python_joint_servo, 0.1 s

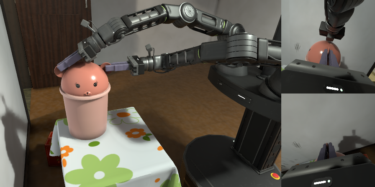R joints 0 65 11 41 114 -28 43, 902 -190 911, 83 -9 -55, -10 -99 0, 9. L joints -8 80 40 81 12 -73 117, 723 -173 896, 99 -10 -4, -10 -99 0, 9. Torso joints 450. Camera 936 642 1225, -36 -80 -47, -92 39 6
right.servo_j([-0.008, 1.129, 0.196, 0.722, 1.985, -0.484, 0.745])
right.gripper.move(0.009)
left.servo_j([-0.140, 1.397, 0.703, 1.410, 0.207, -1.267, 2.041])
left.gripper.move(0.009)
torso.move(0.450)

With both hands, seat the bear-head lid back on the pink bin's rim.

right.servo_j([-0.011, 1.129, 0.182, 0.731, 1.973, -0.469, 0.769])
right.gripper.move(0.044)
left.servo_j([-0.139, 1.397, 0.702, 1.411, 0.207, -1.267, 2.042])
left.gripper.move(0.044)
